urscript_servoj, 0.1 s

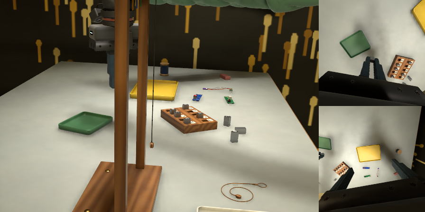R joints 43 21 -30 89 39 -116 31, 858 -197 268, 0 0 -100, 0 -100 0, 110. L joints 54 20 -63 68 55 -88 -24, 910 100 95, -1 -1 -100, -90 -44 1, 12. Torso joints 844. Camera 825 957 317, -1 -95 -30, -100 0 3
servoj([0.7458, 0.3627, -0.5297, 1.5590, 0.6797, -2.0258, 0.5472]) # right
rq_move(0) # right
servoj([0.9425, 0.3538, -1.0981, 1.1852, 0.9519, -1.5302, -0.4207]) # left
rq_move(227) # left
set_torso([0.844])

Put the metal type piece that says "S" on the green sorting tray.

servoj([0.9789, 0.2958, -1.0938, 1.0073, 0.9470, -1.4732, -0.5192]) # left
rq_move(236) # left
